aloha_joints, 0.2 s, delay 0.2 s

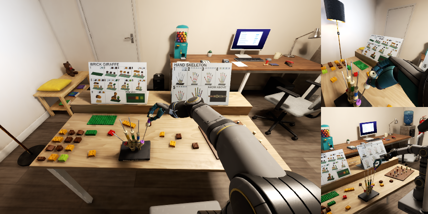R joints 4 -8 4 118 68 49 -43, 443 164 1025, -7 66 -75, 95 27 16, 8, tips 13 30 105, 20 51 105, 6 49 106. Torso joints 431. Base. Camera 25 152 1415, 78 -6 -62, -7 -100 0
[0.064, -0.145, 0.064, 2.067, 1.183, 0.857, -0.752, 0.09, 0.013, 0.030, 0.105, 0.020, 0.051, 0.105, 0.006, 0.049, 0.106, 0.431, 0.000, 0.000, 0.000]

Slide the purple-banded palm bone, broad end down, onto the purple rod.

[0.028, -0.075, 0.081, 2.169, 1.344, 0.756, -0.957, 0.00, 0.013, 0.034, 0.104, 0.019, 0.048, 0.105, 0.005, 0.047, 0.105, 0.431, 0.000, 0.000, 0.000]
